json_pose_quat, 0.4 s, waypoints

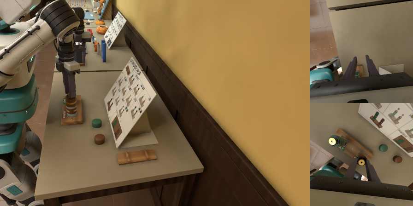R 283 -3 144, 1 1 -100, 47 -88 0, 34. L 340 300 183, 0 0 -100, 100 2 0, 34. Base. Camera 320 -1003 693, 31 80 -51, 95 -30 11
{"right": {"position": [0.283, -0.003, 0.144], "rotation": [0.002, -0.970, -0.245, -0.003], "gripper": 0.034}, "left": {"position": [0.340, 0.300, 0.183], "rotation": [0.000, -0.700, -0.714, -0.001], "gripper": 0.034}, "base": [0.000, 0.000, 0.000]}

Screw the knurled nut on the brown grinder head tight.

{"right": {"rotation": [0.003, -0.759, -0.651, -0.003]}}
